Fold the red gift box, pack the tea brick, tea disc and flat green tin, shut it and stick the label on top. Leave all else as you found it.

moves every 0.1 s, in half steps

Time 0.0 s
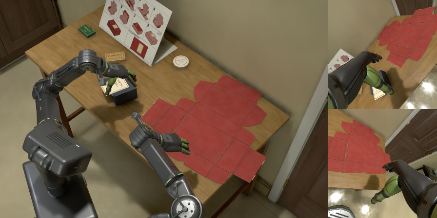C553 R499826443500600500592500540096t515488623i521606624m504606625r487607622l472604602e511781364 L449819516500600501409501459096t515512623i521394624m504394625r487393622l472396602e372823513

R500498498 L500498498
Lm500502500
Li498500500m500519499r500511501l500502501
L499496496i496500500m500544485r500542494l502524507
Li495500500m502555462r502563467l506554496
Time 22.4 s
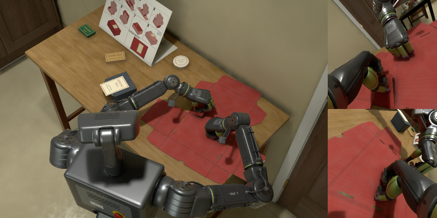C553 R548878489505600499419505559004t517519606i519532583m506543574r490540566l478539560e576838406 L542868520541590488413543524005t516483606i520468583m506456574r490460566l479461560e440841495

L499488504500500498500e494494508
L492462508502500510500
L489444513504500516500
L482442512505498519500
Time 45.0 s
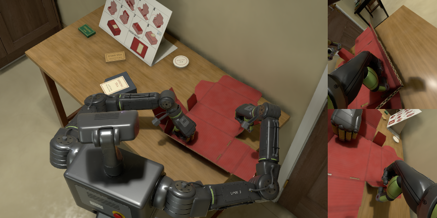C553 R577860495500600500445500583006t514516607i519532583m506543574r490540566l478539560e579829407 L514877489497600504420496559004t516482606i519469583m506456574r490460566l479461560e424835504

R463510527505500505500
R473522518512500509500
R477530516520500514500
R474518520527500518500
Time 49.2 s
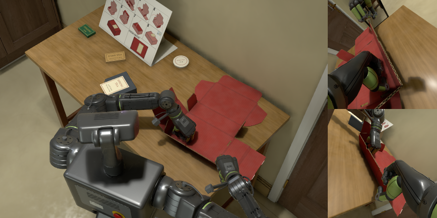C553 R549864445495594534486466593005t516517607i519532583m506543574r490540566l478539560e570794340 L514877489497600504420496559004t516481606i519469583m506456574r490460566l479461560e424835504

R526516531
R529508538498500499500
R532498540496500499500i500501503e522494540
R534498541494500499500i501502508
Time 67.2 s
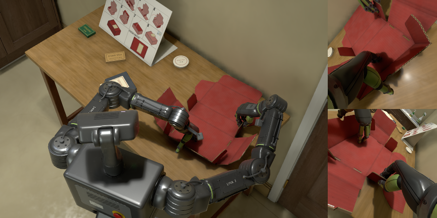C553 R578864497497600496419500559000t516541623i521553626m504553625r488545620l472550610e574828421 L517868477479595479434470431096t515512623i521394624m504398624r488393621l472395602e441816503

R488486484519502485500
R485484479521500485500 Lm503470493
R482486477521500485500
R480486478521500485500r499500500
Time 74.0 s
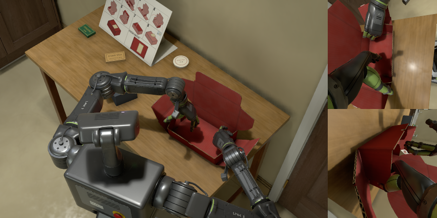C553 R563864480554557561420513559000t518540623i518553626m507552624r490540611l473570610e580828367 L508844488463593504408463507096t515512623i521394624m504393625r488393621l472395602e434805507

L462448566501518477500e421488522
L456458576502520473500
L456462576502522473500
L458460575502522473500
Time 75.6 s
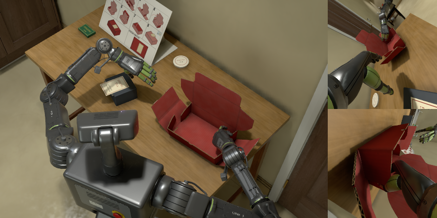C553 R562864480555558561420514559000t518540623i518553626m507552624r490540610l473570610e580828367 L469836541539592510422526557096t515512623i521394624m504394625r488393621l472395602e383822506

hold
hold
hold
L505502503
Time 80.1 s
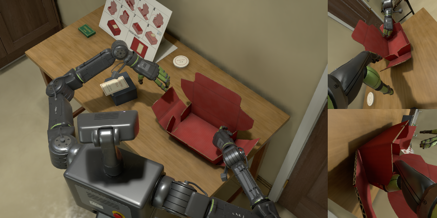C553 R563864480555557561420513559000t518541623i518554626m507552624r489541611l473570610e580828367 L483831528517598512408511538096t515512623i521394624m504394625r488393621l472395602e389816509

L562480447493474524500e555456514
L561484445494474526500e564454512
L561488443496472526500e570456508
Rr497516509 L557498437495472524500e573464504
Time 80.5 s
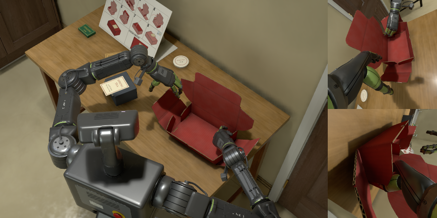C553 R563864480555557561420513559000t518541623i518554626m507552624r489542611l473570610e580828367 L494829517498599510402496521096t515512623i521394624m504394625r488393621l472395602e403807511

L554506432493472524500e569464498
Rr496515509 L552512431493474524500e572466493
Rr496515508 L548516433495474524500e577474488
L548516431493472524500
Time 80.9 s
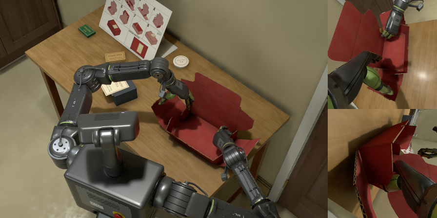C553 R563864480555557561420513559000t518541623i518554626m507552624r489543611l473570610e580828367 L504831501479598503402479501096t515512623i521394624m504394625r488393621l472395602e420800510

Rr497516509 L548516431493472524500
L545520436494472520500
L538526444495470515500
L527532459498466511500
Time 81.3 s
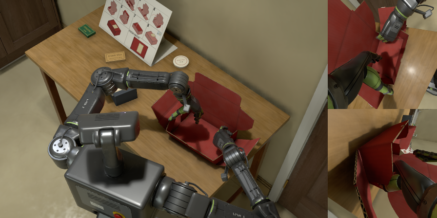C553 R563864480554557561420513559000t518541623i518554626m507552624r489544611l473570610e580828367 L514836485463593491410462478096t515512623i521394624m504394625r488393621l472395602e437797505

L518536471499464504500
L510540479500464500500
L507542484501464498500
L505542485501462496500
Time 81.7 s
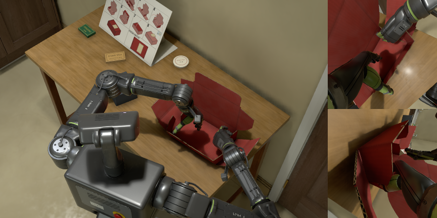C553 R563864480554557561420513559000t518541623i518554626m507552624r489544611l473570610e580828367 L517845480467593482420462454096t515512623i521394624m504394625r488393621l472395602e441799503

L505542487501464496500
L506550488501468498500
L506560492500472498500
L506564501500484498500e506526499
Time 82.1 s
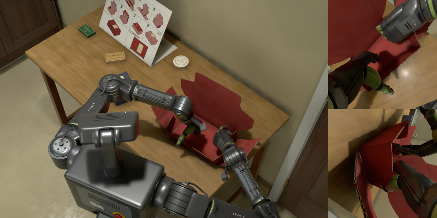C553 R563864480554557561420513559000t518541623i518554626m507552624r489544611l473570610e580828367 L518857477474593475432464437096t515512623i521394624m504394625r488393621l472395602e443805503

L506564509
L504552509
L501542506500500500500
L501536506
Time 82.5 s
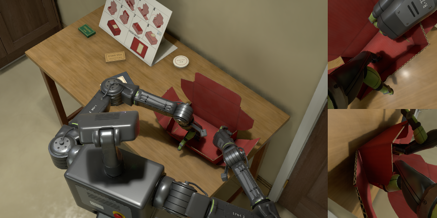C553 R563864480555557561420513559000t518541623i518554626m507552624r489544611l473570610e580828367 L519866478474593476432464436096t515512623i521394624m504395625r488393621l472395602e443810502

R504518501 L501536504
R509512502498502509500 L496534501m500495501
R513506505502504516500 Lm501492501
R516498507504506518500 Lm501490501
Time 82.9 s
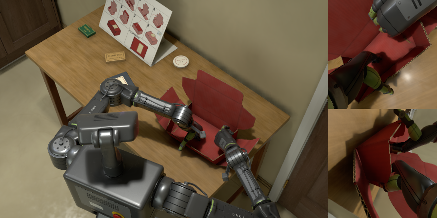C553 R564863480552559562421506561000t518541623i518554626m508553625r488546613l473570610e580826366 L520868479478595479431469435096t515512623i521396625m503401624r488393621l472395602e443811503

R516496507506506515500 Li500497499m501488501
R515496511508504506500 Lm502486501
R513498513509500496500 Li501495498m502484500
R512498516512500491500r500507505 Lm502483500
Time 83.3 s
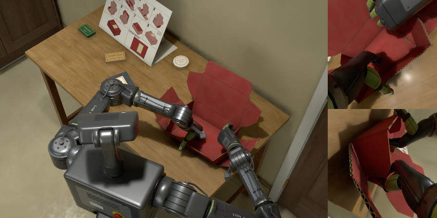C553 R567861481552555565422500562000t516540623i518553626m508553625r486558620l472570610e580825365 L520868479478595479431470434096t515512623i521395624m504402625r488393621l472395602e443811503

R512498516512500491500r500503503 Lm502481500
R507500513509500494500t502514494i500490496r500502503 Li500496498m502479499
R504502507r499503503 Lm501477498
Rr499503503 Li500495498
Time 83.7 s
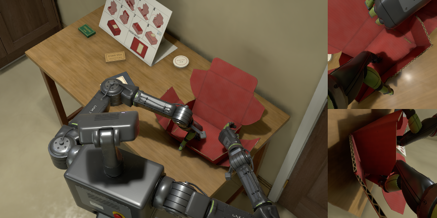C553 R569860483554550568422500562000t516539623i518552625m507553624r486562624l472570610e580827364 L520868479478595480431470434096t515512623i521395625m504402625r488393621l472395602e443811503

Rt503516494i501492497 Lm501476497
Li500498499m501475497
hold
Rr502509498l500506499 Li500499500m502474496
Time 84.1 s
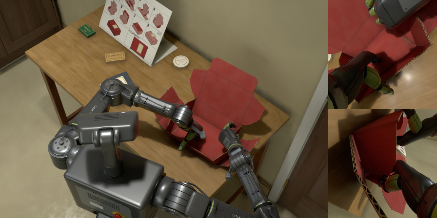C553 R569860483554550568422500562000t516539623i518552625m508553624r486563625l472570610e580827364 L520868479478595480431470434096t515512623i521397625m504401625r488393621l472395602e443811503

Li500498499
Rr502509498 Lm502473495
R501502504r501505498 Lm502473495
Lm502472495
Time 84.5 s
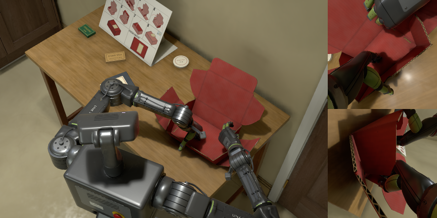C553 R568860483554550568422500562000t516539623i518552625m508553624r488574622l472576609e580827364 L520868479478595479431470434096t515512623i521394624m504400625r488393621l472395602e443811503

Rr500501499
Lm502472494
Lm502471494
hold
Lm501470494
hold
Lm501470493
hold
Lm502469493
hold
Lm502469493
hold
Lm502469492
Li500501500m502468492
hold
Li500503501
Li500504501m502468492
Li500506502
Li500507502
Li500508503
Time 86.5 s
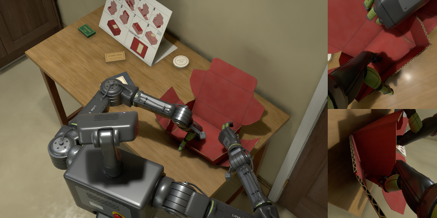C553 R568860483554550568422500562000t516539623i518552625m508553624r488574622l472576609e580827364 L520868479478595479431470434096t515512623i521395624m504399624r488393621l472395602e443811503

Li500509502m502467491
Li500510502
Li500510502
Li500508502
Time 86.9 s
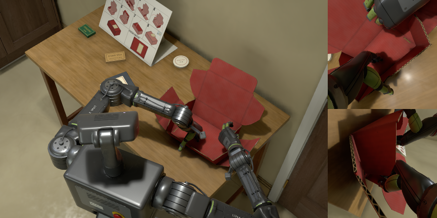C553 R568860483554550568422500562000t516539623i518552625m508553624r488574622l472576609e580827364 L520868479478595479431470434096t515512623i521404626m504397624r488393621l472395602e443811503

Li500505501
Lm502470492
Li499503501
Li500495500m502471493
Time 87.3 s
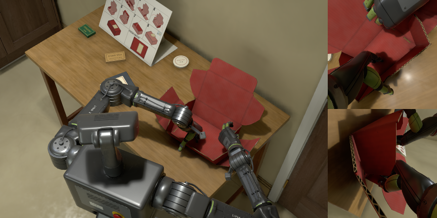C553 R568860483554550568422500562000t516539623i518552625m508553624r488574622l472576609e580827364 L520868479478595479431470434096t515512623i521407627m504396623r488393621l472395602e443811503

Li500490498m502472493
Li501487496
Li501487496m502473494
Li501486496m502474495
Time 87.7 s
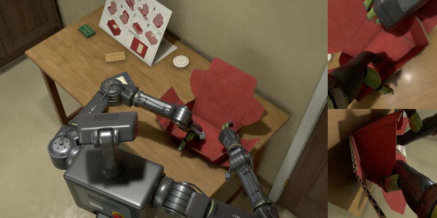C553 R568860483554550568422500562000t516539623i518552625m508553624r488574622l472576609e580828364 L520868478478595480431470434096t515512623i521397625m504395623r488393621l472395602e443811503

Li500489496m501475495
Li500497498m501475495
Li500503501m501475495
Li500502501m501476496
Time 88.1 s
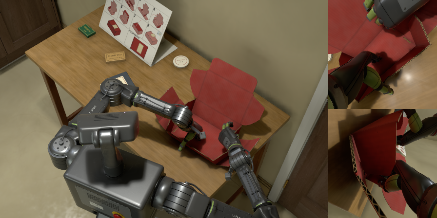C553 R568860483554550568422500562000t516539623i518552625m508553624r488574622l472576609e580828364 L520868479478595480431470434096t515512623i521395624m504396623r488393621l472395602e443811503

hold
hold
Lm501477496
hold
Lm501477497
hold
Lm501478497
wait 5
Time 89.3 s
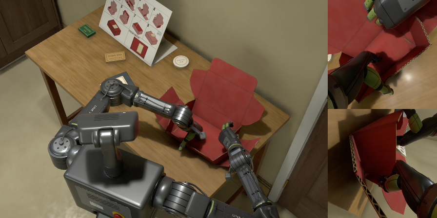C553 R568860483554550568422500562000t516539623i518552625m508553624r488574622l472576609e580827364 L520868479478595480431470434096t515512623i521394624m504397624r488393621l472395602e443811503

R498504500493500504500
R495508495488500509500 Lm501478497
R494510491484500512500 L489530505488512511500
R493512489484500512500 L485530508488522511500
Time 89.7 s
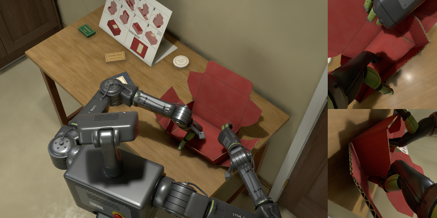C553 R567861481550559563422500562000t516539624i518552625m508552624r488574622l472576609e580825365 L520867479476595481428470438096t515512623i521394624m504397624r488393621l472395602e443811503

R493514489486500511500 L484530510489528513500
R494514491488500509500 L484530510489530513500m500478497
R497510495491500506500 L484530510489528513500
L484530510489528513500
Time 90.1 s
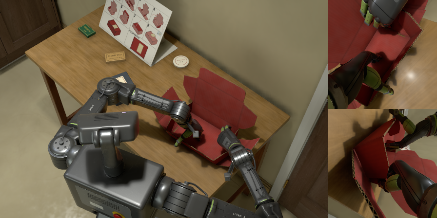C553 R566863479547565560421500562000t516539624i518552625m508552624r488574622l472576609e581823365 L518867481471595486417468454096t515512623i521394624m505396624r488393621l472395602e440811504

L486530511489528515500m500479497
L486528511491528514500
L486528511491528514500e503510497
L486528511491530516500e503506497
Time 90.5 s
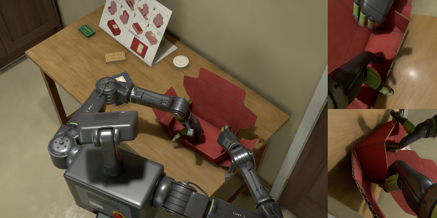C553 R566863479547565559421500562000t516539624i518552625m508552624r488574622l472576609e581822365 L517867484467594491410466473096t516513623i521394624m504395625r488393621l472395602e438811505

L487528513493530516500m500480497
L487528513493528516500t499499500
L487528513493528516500
L488528511493526516500t498498500
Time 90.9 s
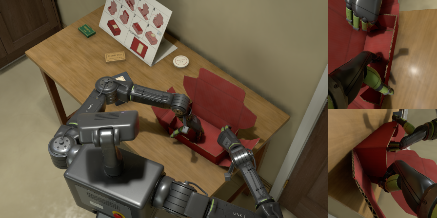C553 R566863478547565560421500562000t516539624i518552625m508552624r488574622l472576609e581822365 L516866486464593499407464492096t517512622i521394624m504395625r488393621l472395602e438811505

L488530509495518513500t498497500
L489530505495508513500t498496501m500481497
Lt497497501m500481497
Lt497496501
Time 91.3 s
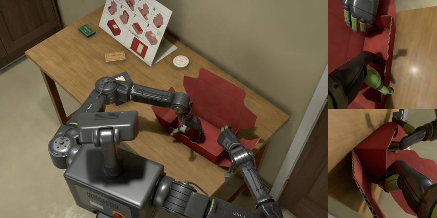C553 R566863478547565560421500562000t516539624i518552625m508552624r488574622l472576609e581822365 L516866487463593500407463497096t516511623i521394624m504394625r488393621l472395602e438811505

Lt497497500
R501506504
R499514504499500496500i500494498m499495498
R499522504498500492500
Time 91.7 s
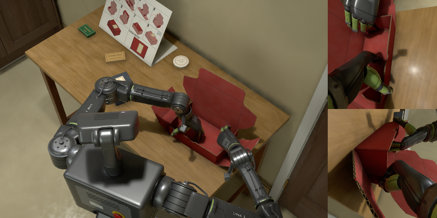C553 R565864479548564560421502562000t515539624i518552626m507552624r488574622l472576609e581823365 L516866486464593500407464497096t515508623i521394624m503394625r488393621l472395602e438811505

R499530504496500491500
R501536504496502491500 Lm501482497
R503538505496502491500i501493497
R501536506496500491500
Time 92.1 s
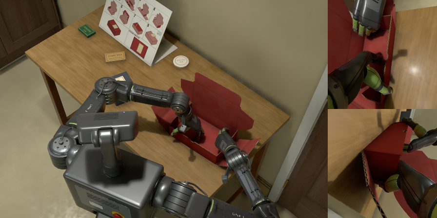C553 R565868479553561559422508562000t515540623i518553626m507553624r488574622l472576609e580827366 L516866487464593500407464497096t515508623i521394624m504394625r488393621l472395602e438811505

R501534504494500491500
R499534502494500493500
R500532502497500495500 Lt499499500
Lm501483497
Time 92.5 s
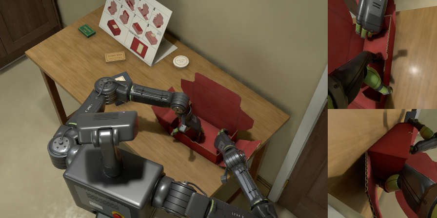C553 R565870479556560558422513561000t514539624i518552625m507552624r488574622l472576609e580830367 L515866487464593500407464497096t514508623i521394624m504394625r488393621l472395602e438811505

Rt504513496i500496499
R502528501 Lt501500500
L492530502
L492528502t501501500
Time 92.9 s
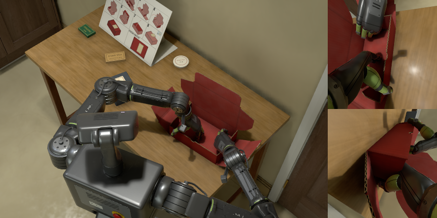C553 R565870479555561557422513561000t514538624i518552626m507552624r488574622l472576609e580830368 L515866487464593500407464497096t515508623i521394624m505394625r488393621l472395602e438811505

L489508498t500504501
L489480496
L493448496t500503500m500487498
L500418498m500503501
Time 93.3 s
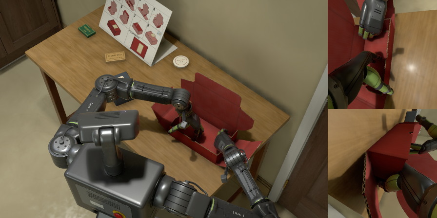C553 R565871479555562556422513561000t515539624i518552626m507552624r488574622l472576609e580830368 L514861486459591499409459497096t515512623i521394624m505378622r488393621l472395602e438808505

L492410510500504500500m499513503e496446501
L484412526501508494500m499514502
L472426546501514485500m500509501
L461444562501520477500m500504500
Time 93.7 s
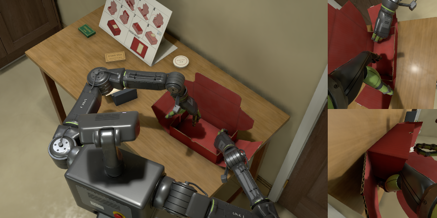C553 R565871479555562556422513561000t515539624i518552626m507552624r488574622l472576609e580830368 L510841493467594503406467505096t515512623i521394624m504392625r488393621l472395602e432799507

L456456574502524475500
L454460574502524473500
L456462574502524473500
L456464574504524474500
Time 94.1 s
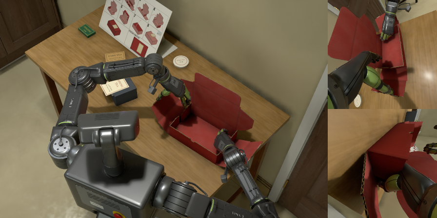C553 R565871479555562556422513561000t515539624i518552626m507552624r488574622l472576609e580830368 L500832509488599509403486522096t515512623i521394624m504393625r488393621l472395602e414802511

L453472572502524475500e429518504
L449482571502524473500e428524500
L443498573504524472500e429532496
L438516570502524473500
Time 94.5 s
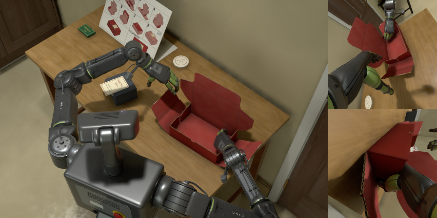C553 R564871479555562556422513561000t515539624i518552626m507552624r488574622l472576609e580830368 L489830525511599512408505540096t515512623i521394624m504393625r488393621l472395602e399808511

L438520568502524473500
L438524568504524474500
L438526570504524474500
L440526567502524475500
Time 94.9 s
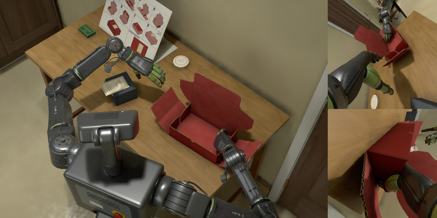C553 R564871479555562556422513561000t515539624i518552626m507552624r488574622l472576609e580830368 L476835540533594510420522556096t515512623i521394624m504393625r488393621l472395602e389817509

L459518544502516483500
L485506516
L502500500502502500500
hold
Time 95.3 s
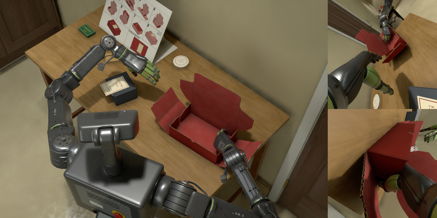C553 R564871479555562556422513561000t515539624i518552626m507552624r488574622l472576609e580830368 L472837544539592509424526560096t515512623i521394624m504393625r488393621l472395602e387820508

hold
L502498500
hold
hold
L501498498
